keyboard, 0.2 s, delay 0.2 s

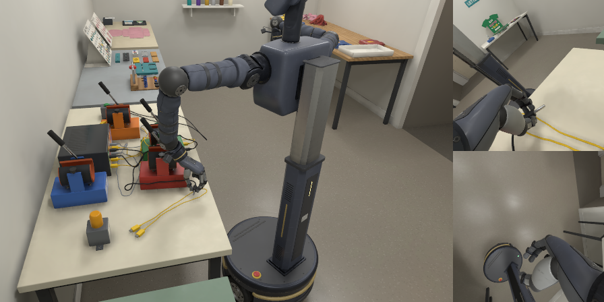R 291 579 1931, -32 74 -59, 68 62 40, 28, tips 15 25 124, 24 68 126, 6 68 125, -10 40 66, -22 39 60. L -100 854 1105, -1 99 -10, -100 0 9, 10, tips 17 -35 124, 24 -61 125, 6 -60 124, -10 -42 56, -22 -41 52. Base. Camera 1711, 2 52 85, 100 -4 0

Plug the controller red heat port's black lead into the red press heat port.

L> d10 w11 e9 x10 thumb -2 1 1 middle 0 -1 1 little -1 -2 -2
